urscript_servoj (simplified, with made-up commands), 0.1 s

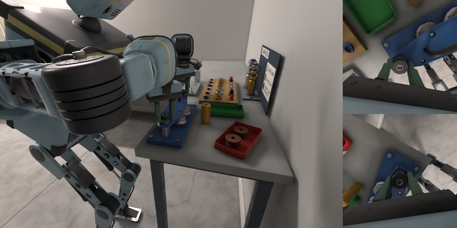R joints 124 21 -88 117 95 -91 147, 389 -35 98, 0 1 -100, -78 -63 -1, 38. L joints 116 58 -79 131 -86 97 -148, 391 236 99, 0 0 -100, -65 -76 0, 39. Torso joints 363. Base. Camera 569 -535 374, -27 85 -45, 96 28 -4
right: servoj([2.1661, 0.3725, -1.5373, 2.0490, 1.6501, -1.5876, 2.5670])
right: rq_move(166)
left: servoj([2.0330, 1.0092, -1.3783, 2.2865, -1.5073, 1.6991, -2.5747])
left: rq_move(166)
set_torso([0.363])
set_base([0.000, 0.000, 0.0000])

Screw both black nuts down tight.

right: servoj([2.1604, 0.3773, -1.5410, 2.0554, 1.6460, -1.5766, 2.7638])
right: rq_move(143)
left: servoj([2.0381, 1.0112, -1.3986, 2.2872, -1.5129, 1.6861, -2.7810])
left: rq_move(142)
set_torso([0.366])
set_base([0.000, 0.000, -0.0003])
